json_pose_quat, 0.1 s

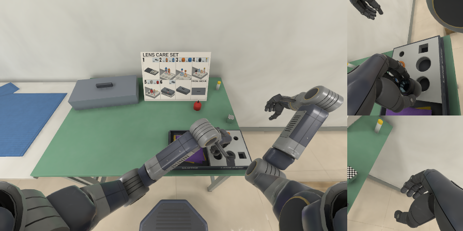R 522 -468 992, -1 0 -100, 98 -17 0, 39, tips 15 20 125, 22 73 126, 3 74 126, -13 75 122, -28 76 110. L 364 -196 940, 0 1 -100, -50 86 1, 33, tips 15 -21 125, 21 -70 126, 4 -68 125, -12 -62 122, -28 -65 109. Base. Head 0 52. Camera 109 -2 1499, 62 0 -78, 0 -100 0
{"right": {"position": [0.522, -0.468, 0.992], "rotation": [0.000, -0.766, -0.643, 0.003], "gripper": 0.039, "thumb": [0.015, 0.020, 0.125], "index": [0.022, 0.073, 0.126], "middle": [0.003, 0.074, 0.126], "ring": [-0.013, 0.075, 0.122], "little": [-0.028, 0.076, 0.110]}, "left": {"position": [0.364, -0.196, 0.940], "rotation": [0.002, -0.260, 0.966, 0.006], "gripper": 0.033, "thumb": [0.015, -0.021, 0.125], "index": [0.021, -0.070, 0.126], "middle": [0.004, -0.068, 0.125], "ring": [-0.012, -0.062, 0.122], "little": [-0.028, -0.065, 0.109]}, "base": [0.000, 0.000, 0.000], "head": [0.000, 0.900]}

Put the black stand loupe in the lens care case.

{"right": {"position": [0.521, -0.468, 0.992], "rotation": [0.001, -0.765, -0.644, 0.003], "middle": [0.004, 0.074, 0.126], "ring": [-0.012, 0.075, 0.122], "little": [-0.028, 0.075, 0.110]}, "left": {"position": [0.359, -0.215, 0.923], "rotation": [0.001, -0.258, 0.966, 0.002], "gripper": 0.019, "thumb": [0.016, -0.036, 0.122], "index": [0.020, -0.060, 0.124], "middle": [0.004, -0.064, 0.124], "little": [-0.028, -0.064, 0.109]}, "head": [0.002, 0.898]}
